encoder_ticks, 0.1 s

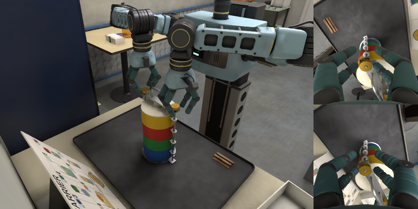R joints 106 20 -88 90 -75 97 96, 451 -24 257, 0 0 -100, -91 41 0, 33, tips 19 -25 131, 19 25 131, -19 24 130, -19 -22 130. L joints 117 40 -103 99 -69 91 33, 467 154 256, 0 0 -100, 91 -41 0, 33, tips 19 24 131, 19 -25 131, -19 -23 130, -19 24 131. Torso joints 673. Base. Camera 891 513 629, -57 -61 -55, -73 69 0
3249,2273,1047,3075,1192,3150,3135,33,19,-25,131,19,25,131,-19,24,130,-19,-22,130,3381,2508,874,3179,1259,3088,2422,33,19,24,131,19,-25,131,-19,-23,130,-19,24,131,673,0,0,2048

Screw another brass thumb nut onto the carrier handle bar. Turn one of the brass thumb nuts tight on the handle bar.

3222,2259,1074,3035,1163,3175,2649,33,19,-25,131,19,25,131,-19,24,130,-19,-24,131,3427,2520,831,3216,1286,3065,2895,33,19,24,131,19,-25,131,-19,-24,131,-19,24,131,673,0,0,2048
